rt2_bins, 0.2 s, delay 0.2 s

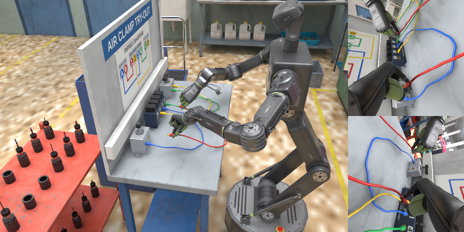R 531 15 106, 53 -18 -83, 31 95 -1, 2, tips 15 36 124, 16 60 125, 6 46 62, -10 43 55, -22 42 51. L 529 270 104, 52 19 -83, -33 94 1, 2, tips 15 -35 124, 16 -59 126, 7 -45 62, -10 -43 56, -22 -42 51. Base. Camera 222 1417 996, 21 -81 -55, -97 -23 -4

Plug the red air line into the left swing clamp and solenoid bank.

0 150 146 118 128 128 150 254 128 128 128 128 128 128 128 128 128 128 128 128 128 128 128 151 124 118 128 127 105 255 128 128 128 128 128 128 128 128 128 128 128 128 128 128 128 128 128 128
